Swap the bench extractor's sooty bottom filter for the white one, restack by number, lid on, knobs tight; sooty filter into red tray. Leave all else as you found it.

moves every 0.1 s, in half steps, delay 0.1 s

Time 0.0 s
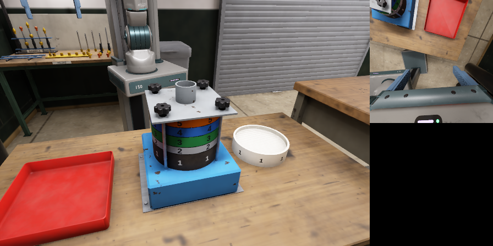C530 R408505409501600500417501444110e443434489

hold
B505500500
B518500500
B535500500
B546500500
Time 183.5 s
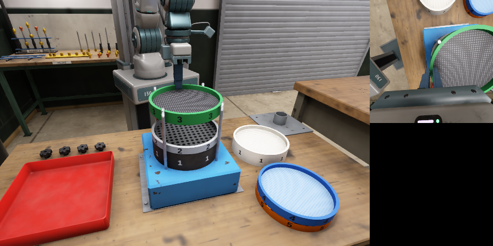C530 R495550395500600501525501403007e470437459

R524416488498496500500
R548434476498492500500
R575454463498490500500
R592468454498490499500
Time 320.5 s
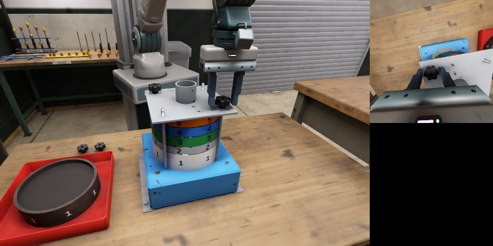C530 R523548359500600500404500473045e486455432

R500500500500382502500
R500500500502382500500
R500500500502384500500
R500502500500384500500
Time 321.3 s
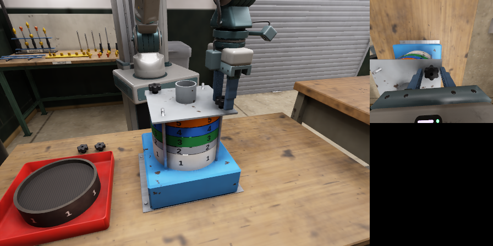C530 R523548359500600500544500410045e475456426

R500500500500382500500
R500500502500392500500
R500500500500432500500
R500500500500474500500
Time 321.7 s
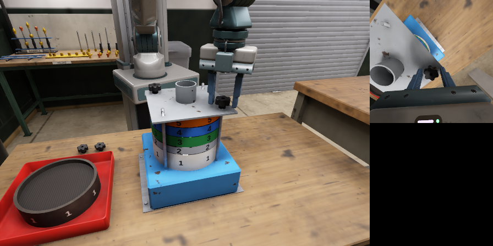C530 R523548359500600500595500469045e470458423

hold
hold
hold
R500500500500500500460
R500500500500500500460
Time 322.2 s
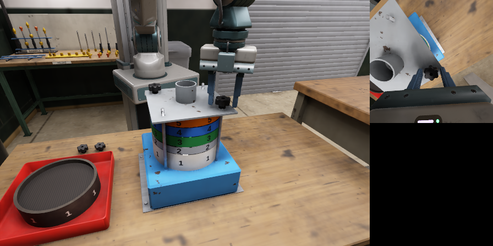C530 R523548359500600500597500474045e469458422

R500500500500500500460
R500500500500500500490
R500500500500508500490e497502497
R500500500500550500490
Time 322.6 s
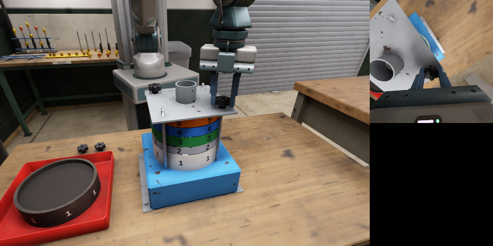C530 R523548359500600500596500474033e469458422

R500500500500594500500
R500500500500614500500
R500500500500616500500
R500500500500618500500
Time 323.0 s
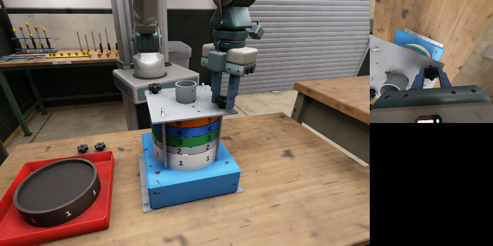C530 R523548359500600500567500426033e472457424

R500500500500618500500
R500500500500618500500
R500500500498618500500
R500500500498618500500
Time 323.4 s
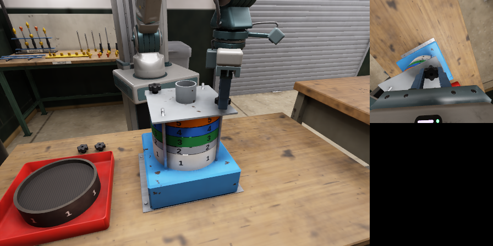C530 R523548359500600500476500403033e478456427

R500500500498616500500
R500500500498616500500
R500500500498618500500
R500500500498618500500
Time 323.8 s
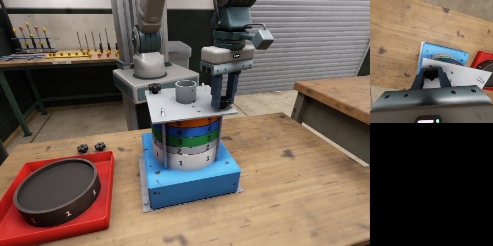C530 R523548359500600501410501456033e484455430

R500498500498618500500
R500498500498618500500
R498498500498618500500
R498498500498618500500
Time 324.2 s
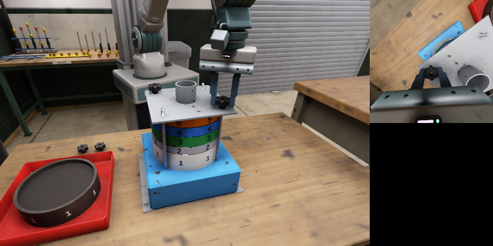C530 R523548359501600501405500530033e489456433

R498498500498618500500
R498498500499618502500
R500498500499618502500
R500498500499618502500
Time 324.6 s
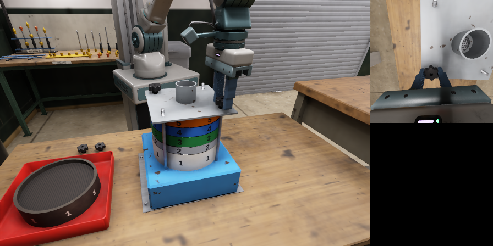C530 R523548359501600501472500596033e495457436

R498498500499618502500
R498498500499618502500
R498498500499610502500
R498498500499568502500
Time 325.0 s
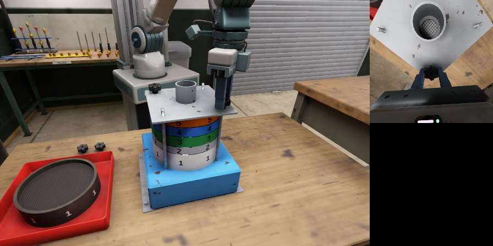C530 R523548359501600500555499583033e502458439

R498498500499524502512
R498498500499504502500
R500498500
hold
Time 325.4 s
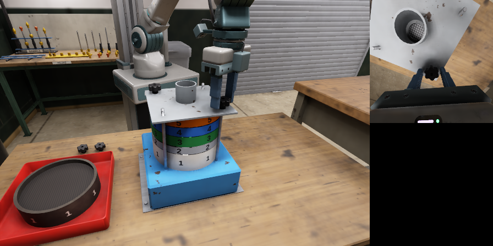C530 R523548359500600500571500570045e504459440

R500500500500492500500
R500500502500452500500
R500500500500408500500
R500500498500386502500
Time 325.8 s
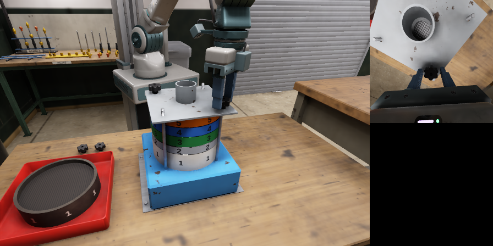C530 R523548360500600500560500580045e503459439

R498500500502382501500
R500500502502382500500
R500500500502382500500
R500500500500382500500
